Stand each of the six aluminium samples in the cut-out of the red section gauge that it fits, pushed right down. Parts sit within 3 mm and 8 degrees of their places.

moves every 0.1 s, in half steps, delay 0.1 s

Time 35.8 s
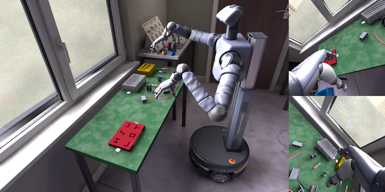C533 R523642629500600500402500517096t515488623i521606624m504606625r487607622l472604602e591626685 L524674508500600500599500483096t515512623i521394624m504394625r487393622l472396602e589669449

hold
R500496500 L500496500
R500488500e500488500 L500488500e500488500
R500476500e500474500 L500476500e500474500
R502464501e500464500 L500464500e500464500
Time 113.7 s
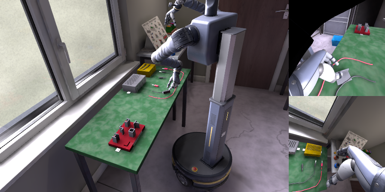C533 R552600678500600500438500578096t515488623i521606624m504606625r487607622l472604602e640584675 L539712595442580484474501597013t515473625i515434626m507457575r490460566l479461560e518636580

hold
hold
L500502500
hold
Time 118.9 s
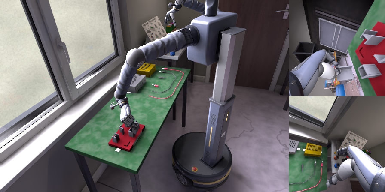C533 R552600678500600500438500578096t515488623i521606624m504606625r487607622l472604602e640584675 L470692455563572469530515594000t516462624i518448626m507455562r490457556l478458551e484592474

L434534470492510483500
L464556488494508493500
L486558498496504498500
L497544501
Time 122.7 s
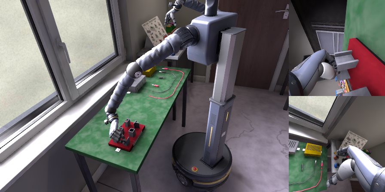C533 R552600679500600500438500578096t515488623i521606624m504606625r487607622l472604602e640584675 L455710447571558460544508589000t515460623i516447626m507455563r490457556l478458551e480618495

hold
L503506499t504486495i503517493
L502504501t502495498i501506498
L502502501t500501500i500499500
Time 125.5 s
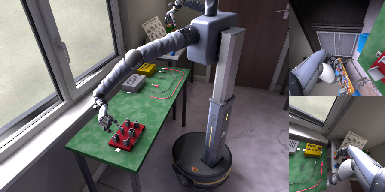C533 R552600678500600500438500578096t515488623i521606624m504606625r487607622l472604602e640584675 L447677442573559465544500590025t515481625i515425625m506457574r490460566l479462559e482593477

hold
hold
hold
hold
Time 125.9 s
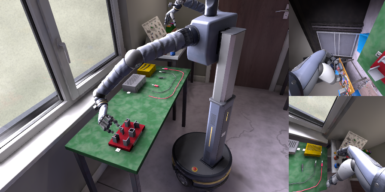C533 R552600678500600500438500578096t515488623i521606624m504606625r487607622l472604602e640584675 L447677442573559465544500590025t515481625i515425625m506457574r490460566l479462559e482593477

hold
hold
hold
hold
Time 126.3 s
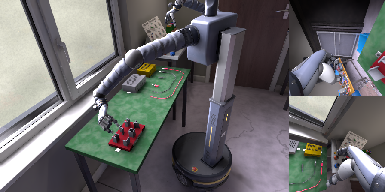C533 R552600678500600500438500578096t515488623i521606624m504606625r487607622l472604602e640584675 L447677442573559465544500590025t515481625i515425625m506457574r490460566l479462559e482593477

done
